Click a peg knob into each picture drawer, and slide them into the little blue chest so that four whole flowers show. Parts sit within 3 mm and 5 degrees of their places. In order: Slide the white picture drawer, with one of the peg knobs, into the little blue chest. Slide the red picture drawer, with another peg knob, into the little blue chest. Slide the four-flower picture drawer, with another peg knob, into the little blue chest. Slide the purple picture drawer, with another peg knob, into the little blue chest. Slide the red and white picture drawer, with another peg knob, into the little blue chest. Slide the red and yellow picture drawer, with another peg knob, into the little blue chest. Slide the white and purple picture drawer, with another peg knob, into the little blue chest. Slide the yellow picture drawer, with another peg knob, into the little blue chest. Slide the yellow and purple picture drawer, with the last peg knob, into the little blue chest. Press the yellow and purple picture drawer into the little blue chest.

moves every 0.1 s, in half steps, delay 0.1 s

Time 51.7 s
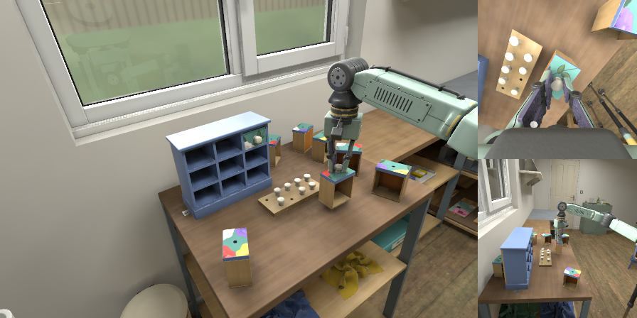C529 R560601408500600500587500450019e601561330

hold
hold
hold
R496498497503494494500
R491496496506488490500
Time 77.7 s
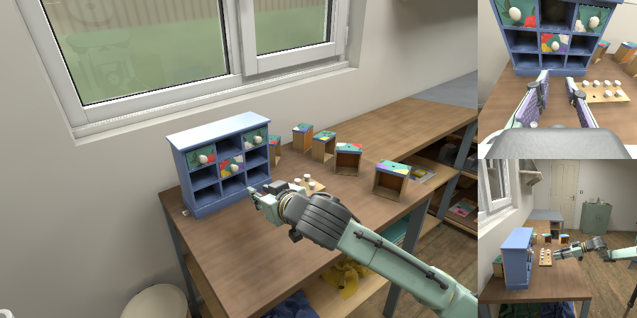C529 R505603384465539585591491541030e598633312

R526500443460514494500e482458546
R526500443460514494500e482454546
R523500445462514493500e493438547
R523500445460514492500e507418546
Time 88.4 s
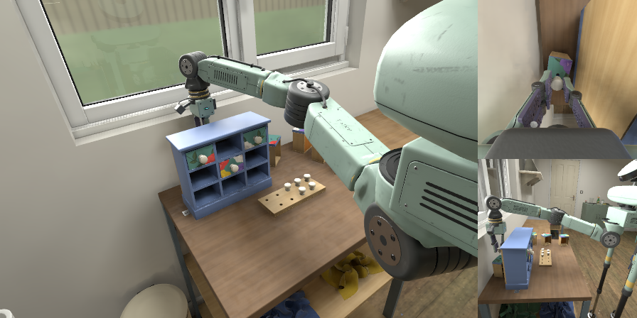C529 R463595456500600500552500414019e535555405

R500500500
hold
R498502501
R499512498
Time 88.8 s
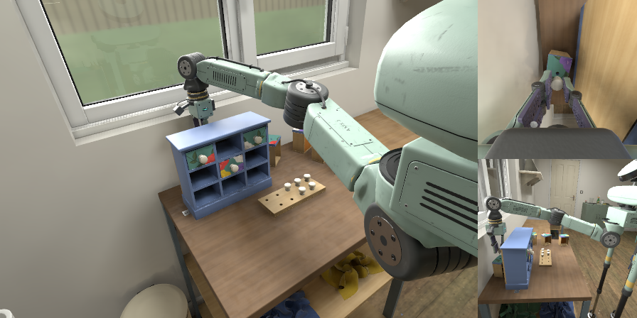C529 R463595456500600500552500414019e535555405

R498524496500502500500
R498530496
R499528498
R500524500
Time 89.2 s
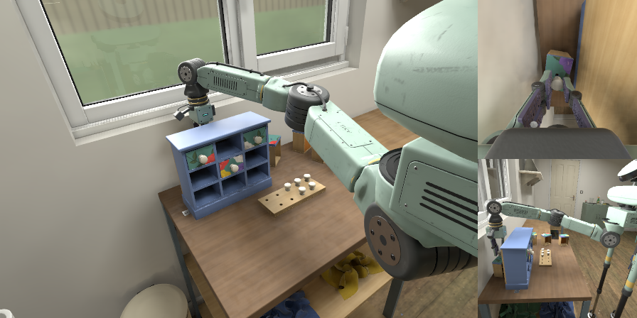C529 R463600455500600500551500414019e536558406

R500524500
R500520500
R500516500
R500514500
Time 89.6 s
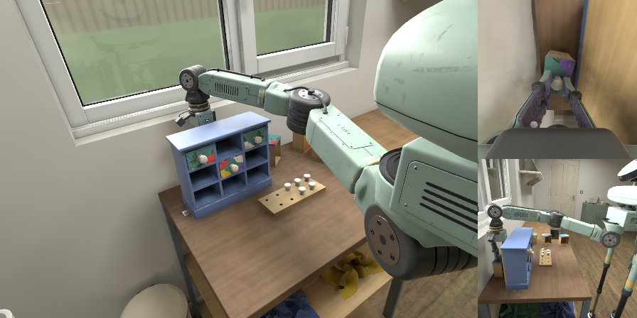C529 R463605455500600500551500414019e537560407

R501514502
hold
hold
R500504500
R500498500
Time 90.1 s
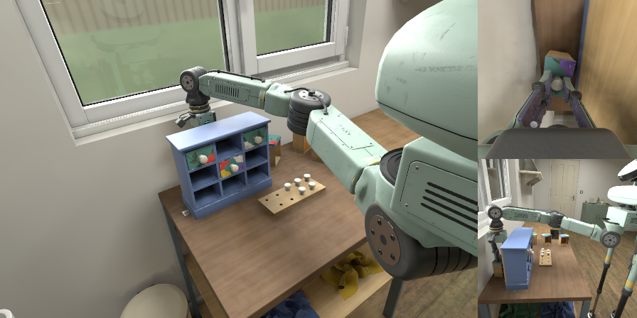C529 R463605455499600500551500414019e538561407

R500488500
R500476500e493482495
R500472500e493480495
R500474500e491482496
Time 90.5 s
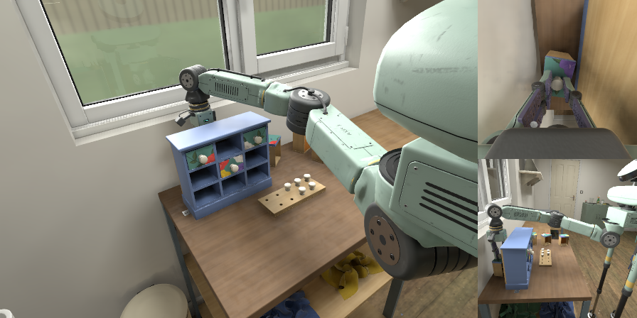C529 R463603455500600500551500414019e537560407

R500484500
hold
hold
hold
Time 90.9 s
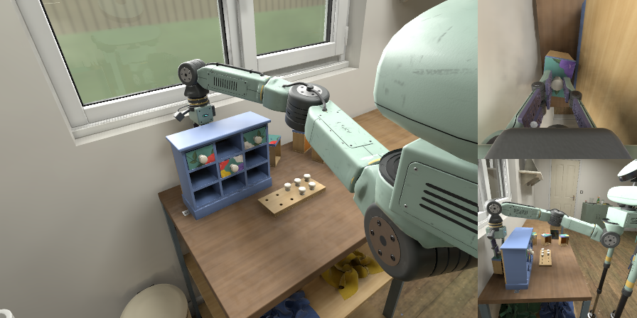C529 R463600455500600500551500414019e536557406

hold
Re499488498
Re502478495
R506494503501498497500e498474492
R517480511505494493500e495474491
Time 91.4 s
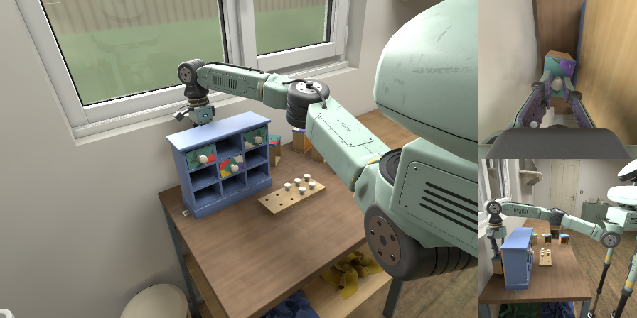C529 R463600455500600500551500414019e536555405

R529464521510490488500e497472490
R545450528511486483500
R558446532513482477500
R569444536513480473500
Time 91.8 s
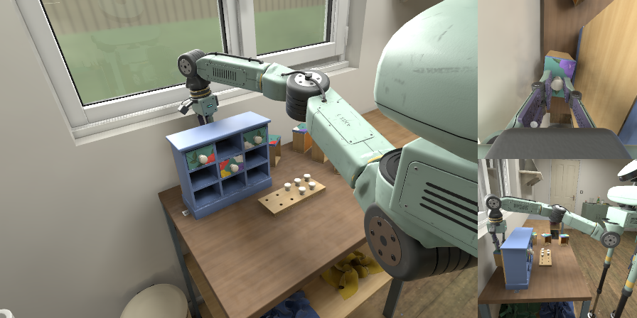C529 R472591461511599508559500420019e536548403

R578444540513478468500
R583444544510478468500
R586450547507478467500
R589456548506480465500
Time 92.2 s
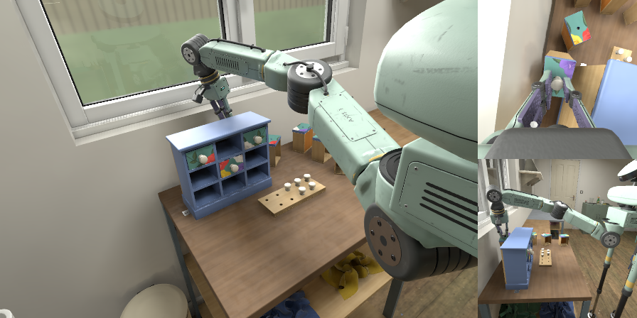C529 R486581468528594517569492428019e536544401

R593466548503480464500
R599476545502480465500e527484499
R604486537499480464500e545482499
R605496530499480464500
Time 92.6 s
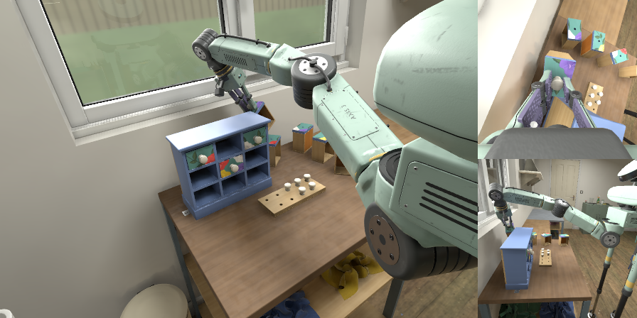C529 R509574478549583525575473440019e542540401

R605504523497480465500
R608510515497480465500
R608514506495480466500e579476492
R607518497495480466500
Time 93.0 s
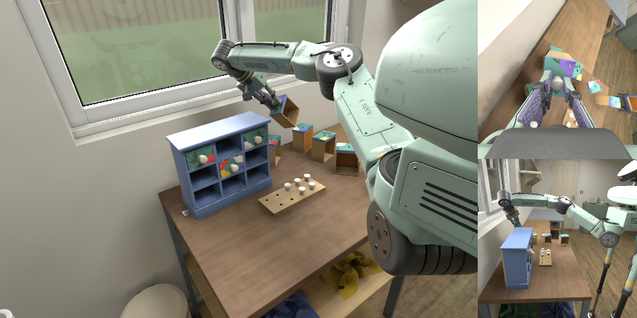C529 R531576482565569532574453452019e558537401

R607520488494478467500e594484484
R609518478495476469500e611502486
R610512468496476471500e621506476
R604506458497474472500e621510467
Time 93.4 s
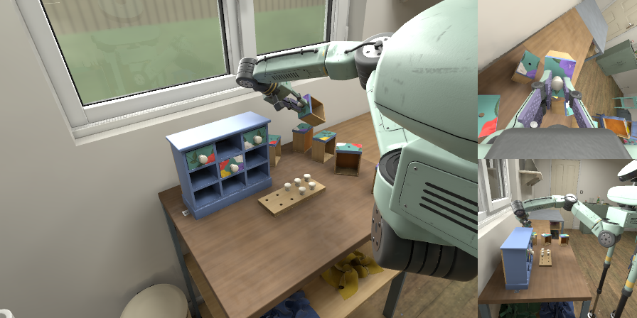C529 R551579479572556541569437465019e574535398

R602500450496474471500e623510455
R602496445495472473500e626514444
R596494442496472475500e624526436
R592494439496470475500e624540427
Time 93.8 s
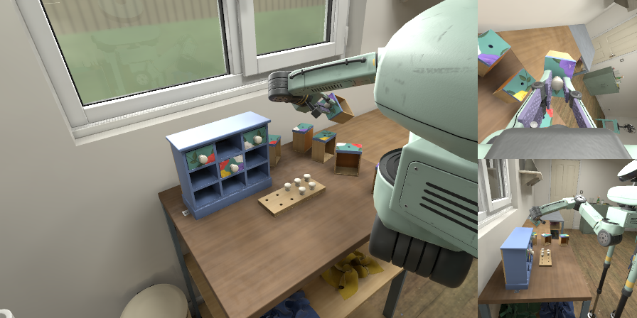C529 R572579468571544555562424480019e600536388

R587492442496470475500e617548417
R582488445497472477500e604538406
R570488449498476479500e579510401
R556490456498480483500e556498409
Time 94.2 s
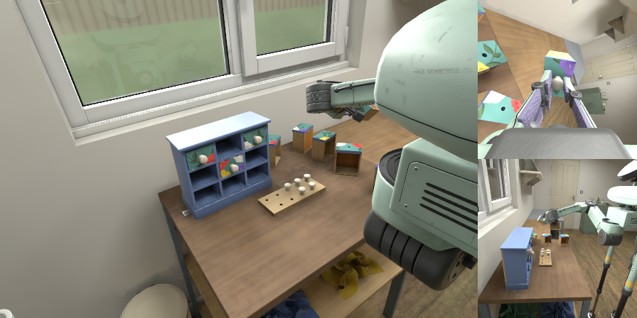C529 R589577456565534568551414494019e624545371

R541494467498484488500e545506424
R521498484499490494500e524512460
Re506506490
R500500500
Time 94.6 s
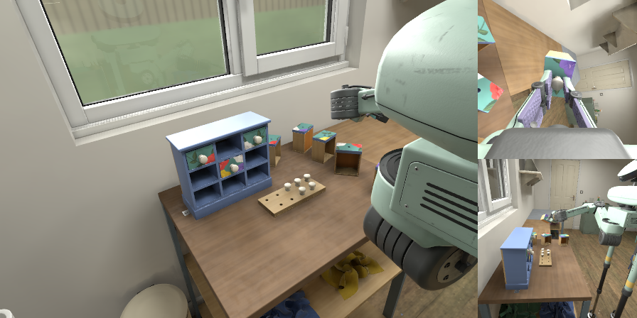C529 R596576451560530574544410500019e634546355

hold
hold
hold
hold
B498499504
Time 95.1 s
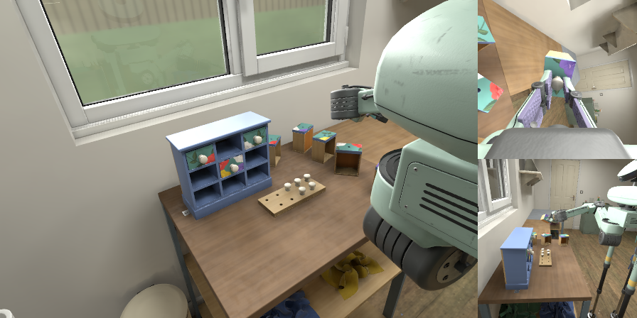C529 R596576451560530574544410500019e634546355

B493495512
B487488524
B482482537
B478477547
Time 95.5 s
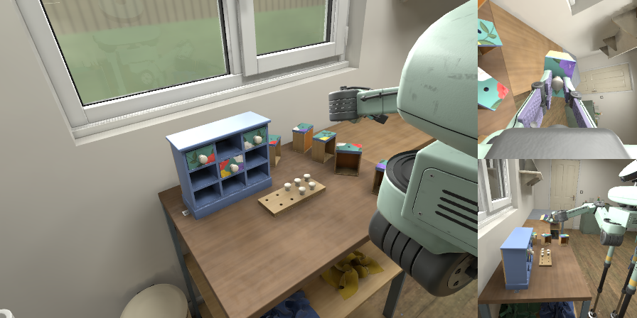C529 R592576449557530577544410502019e634546356

B473473557
B470469564
B466464572
B465462575
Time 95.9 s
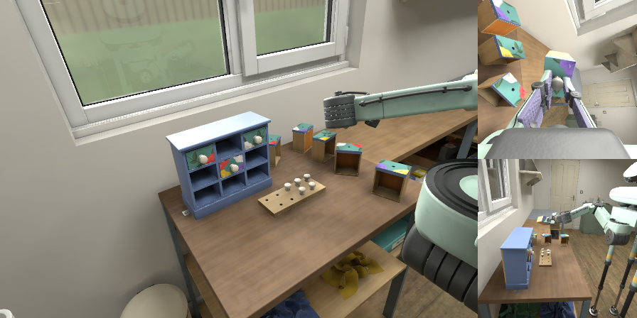C529 R578576444543530585543410509019e635546359

B463461580
B464462579
R498500501 B464462577
B465462575
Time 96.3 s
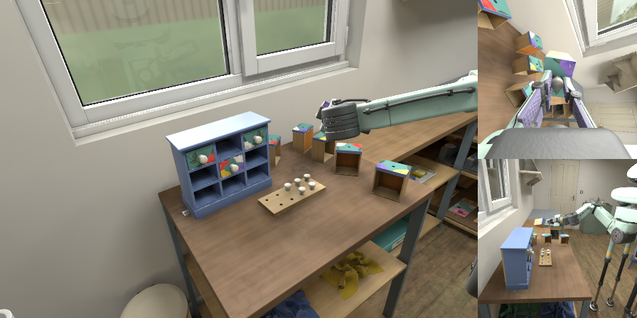C529 R559576433520530593539410520019e636546365

B467465571
B471470562
B474473556
B479479545
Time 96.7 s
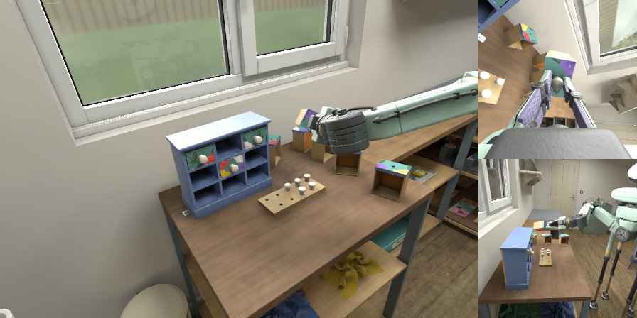C529 R548576423504530595536410527019e636546368

B484484534
B489490523
B494495511
hold
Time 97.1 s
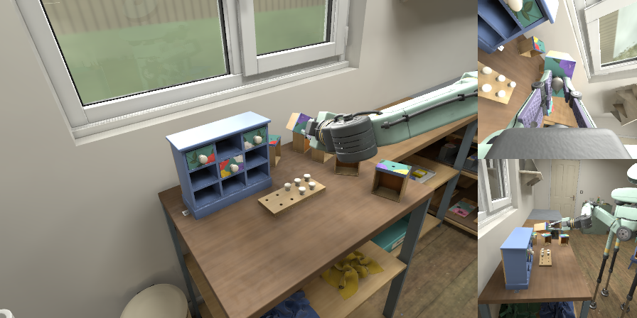C529 R543576416495530595533410530019e635546371

hold
hold
hold
R495512491504494495500
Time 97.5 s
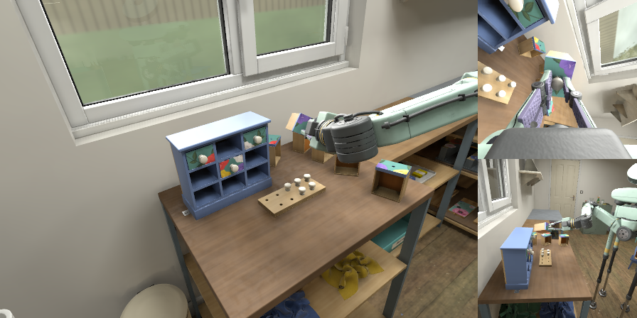C529 R543576416495530595533410530019e635546371

R490528481510488493500
R485542472514482488500
R482552466517480484500e495536516
R477558465520476482500e490540519
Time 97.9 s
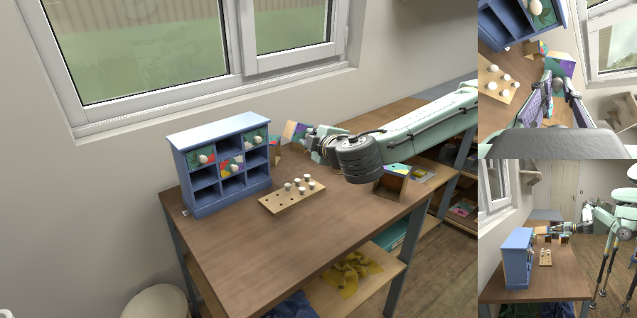C529 R541582412488523597524406526019e635547371

R471566463522474482500e478528518
R468568465521474480500e466510516
R465572469521472480500e461512516
R463572477519472481500e461516516
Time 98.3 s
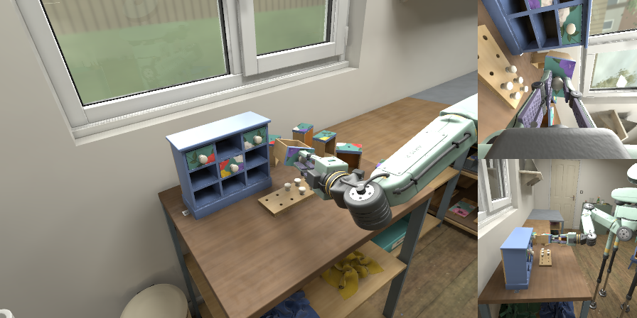C529 R535596405473511596507401513019e630553375

R461570482519474481500e460524519
R460568489519476481500e472546520
R463564495517478482500e482550517
R470556500513482486500
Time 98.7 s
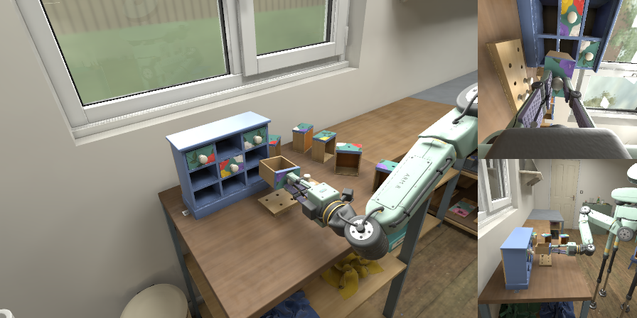C529 R527610402457502590493400499019e623558379

R476544502510484488500
R486526503505492493500
hold
R500500500
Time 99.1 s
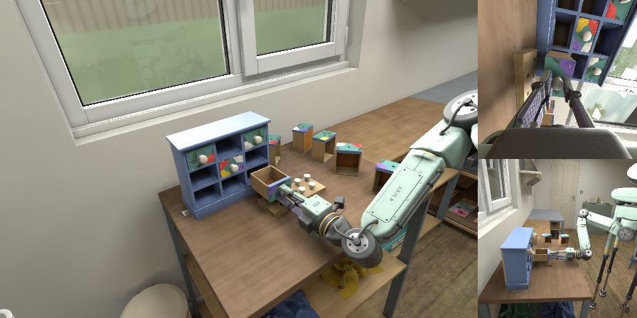C529 R523618402449500586486401492019e620564381

hold
hold
R498500505503500501500
R496500509504498503500
R491500514
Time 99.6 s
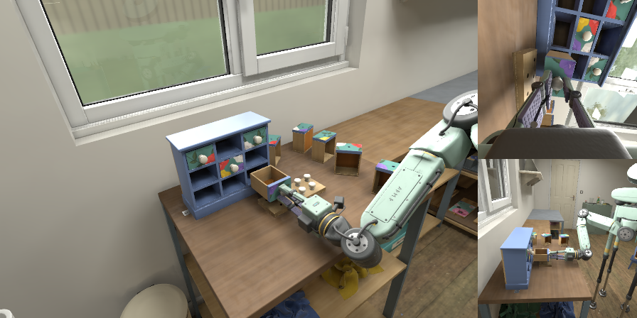C529 R523618403449499586486401491019e619564381

R491500516
R489500517
R491500516
R494500510
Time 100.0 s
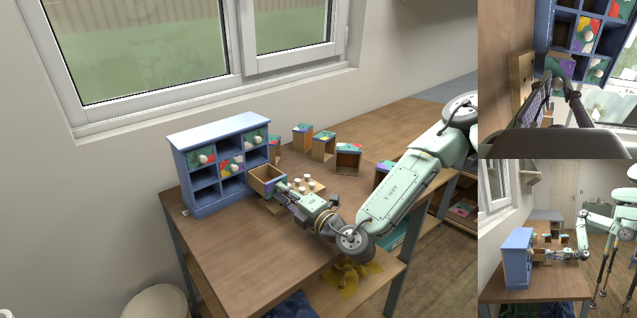C529 R521618406449499586487401491019e619564381

hold
hold
hold
R491500516
R480500535
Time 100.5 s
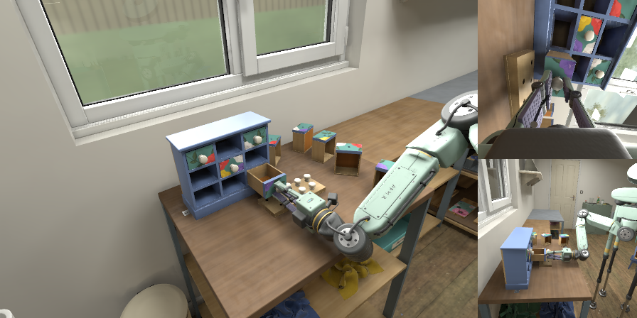C529 R520618407449499586487401491019e619564381

R471500552e483496502
R465502557e477496503
R464502560
R467502554
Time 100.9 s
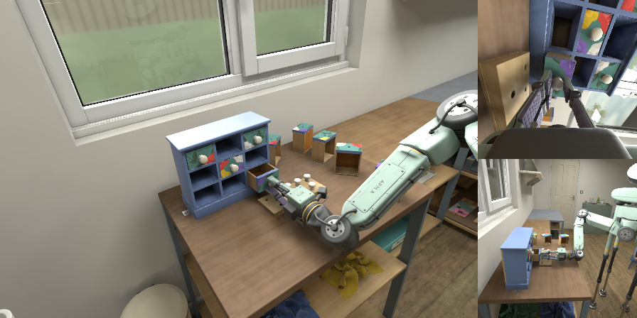C529 R515618417449498586487401490019e615564382

R475500543
R482500530
R487500523
R491500516
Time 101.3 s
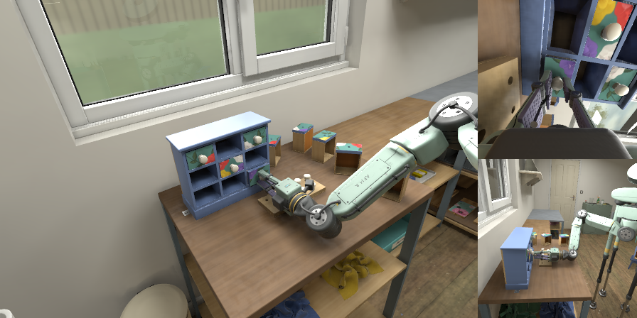C529 R509618426449499586487401491019e612565382

R496500509
hold
hold
R498502505500502500515
R498502505500502500511
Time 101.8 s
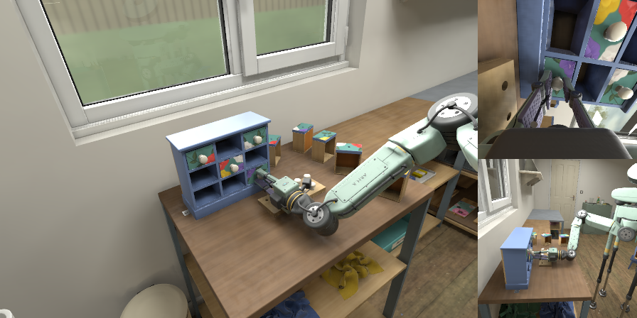C529 R508618427448499586487401491019e612565382

R498502505500500500500
hold
hold
hold
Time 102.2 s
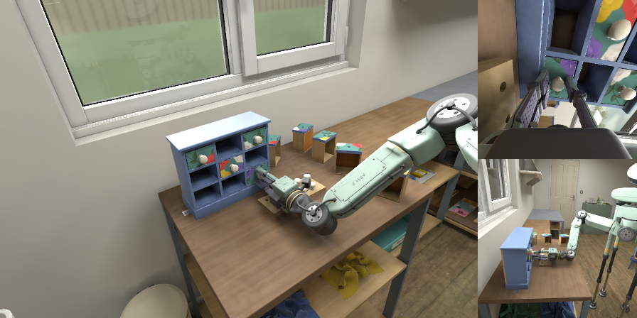C529 R508619428449499586487401491030e612566382

hold
hold
R507500487
R515500474
R524500460e510492497
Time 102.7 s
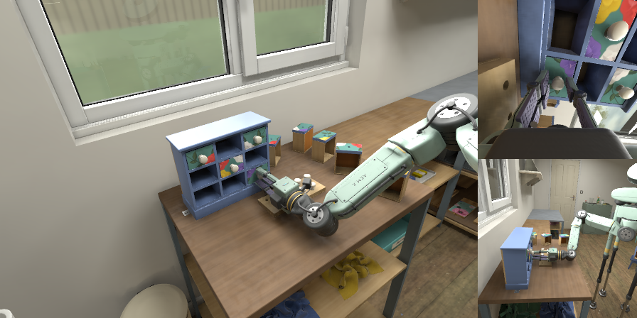C529 R509619426449499586487401491030e612566382

R528498455499500498500
R529496457493500495500
R530494463485500490500
R528490472478500484500e545458483
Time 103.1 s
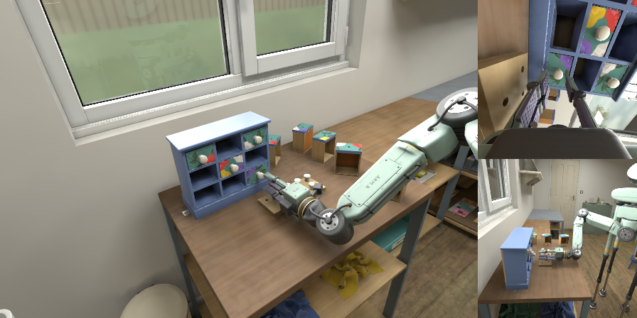C529 R515618418449503586484401494030e616563381

R527488479472498481500e560460477
R526488486469498480500e568468475
R528488492468498479500e565472472
R528490497465498478500e559474471
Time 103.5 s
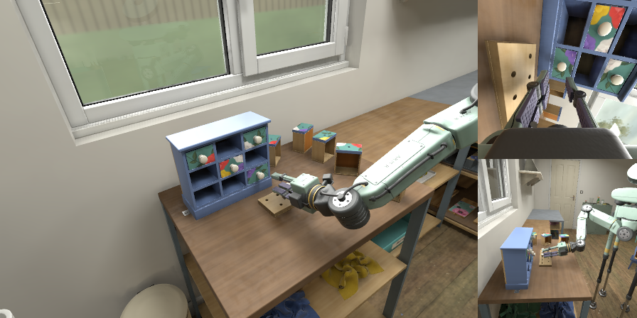C529 R520616414450527582471405514030e627555377

R530490500466498479500e553476472
R530490505466498479500e545478474
R532492508467498477500e537480476
R529494512467498477500e525486482
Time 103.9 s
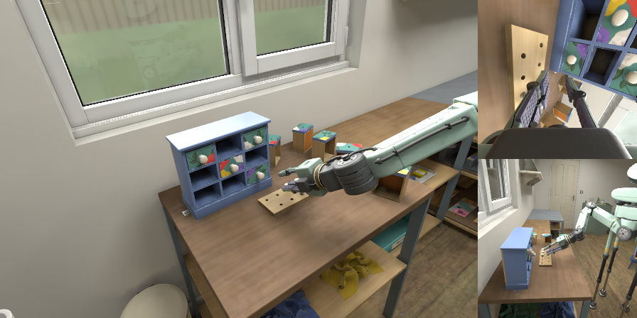C529 R527614414456553572457417535030e638550371

R530496514465498478500e521498489
R531496515465498478500e514510497
R534500516465498478500e508516502
R531502515465498478500e498524510
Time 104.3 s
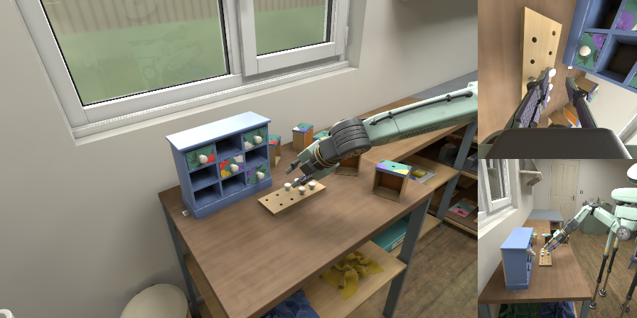C529 R533613417465575556444435552030e642549369

R531504515467498477500e487520514
R530506514467498477500e479514516
R531504515465498478500e472502515
R528506514465498478500e466500516
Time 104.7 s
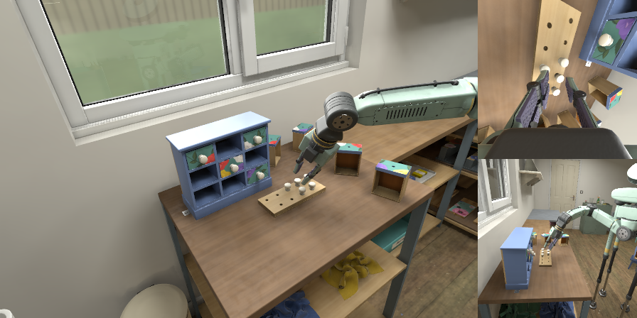C529 R540614420477591535435459564030e640553371

R528506514467498477500e459500517
R524508512468498479500e456504519
R521506509471498479500e455504517
R517506507474498482500e457504516
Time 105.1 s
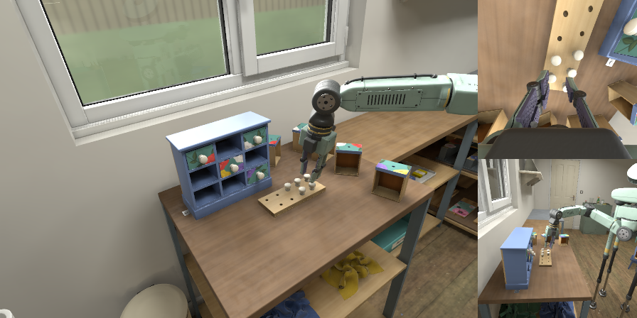C529 R545615422491599512430485569030e633554375

R513504507481498485500
R507502505489500492500
hold
hold
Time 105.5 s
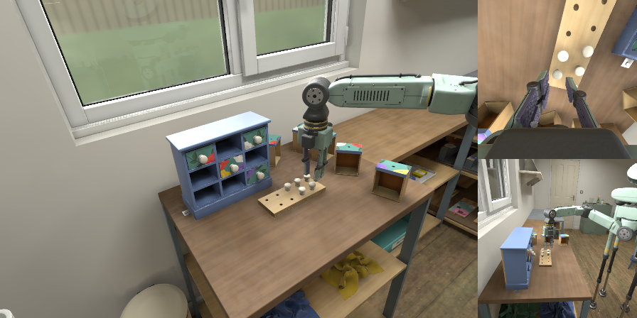C529 R547615424500600500428500570030e625555377

hold
R500514500
R500528500
R500538500
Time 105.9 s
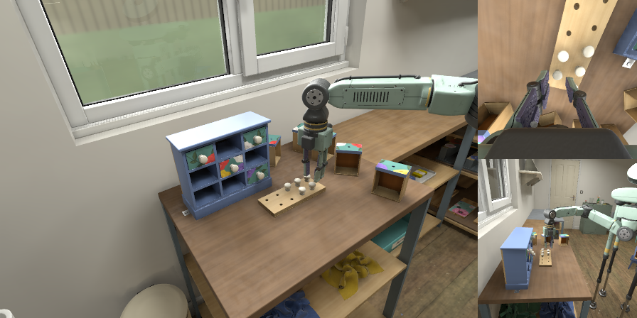C529 R547617423500600500428500570030e625555377

R500540500
R500534500e499510503
R500528500
R500516500
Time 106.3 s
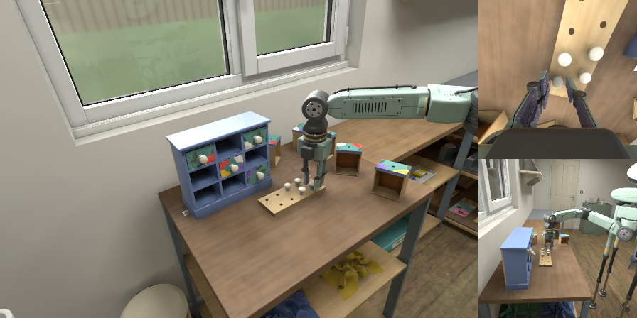C529 R547625424500600500429500570030e626559378

R500510500
hold
hold
R500500500500498500470
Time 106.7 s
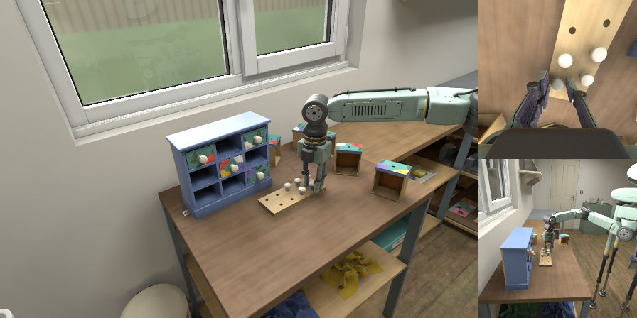C529 R547626424500600500428500570030e626560378

hold
hold
hold
hold
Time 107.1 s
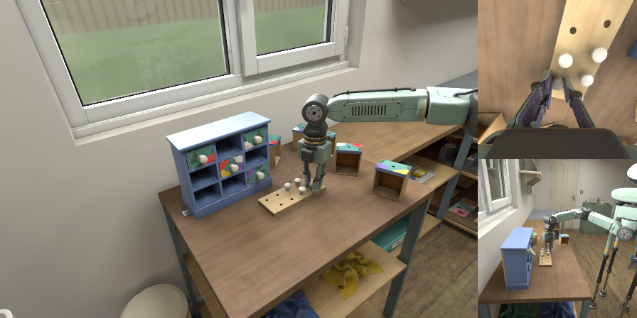C529 R547626424500600500428500569020e626560378

hold
hold
hold
hold
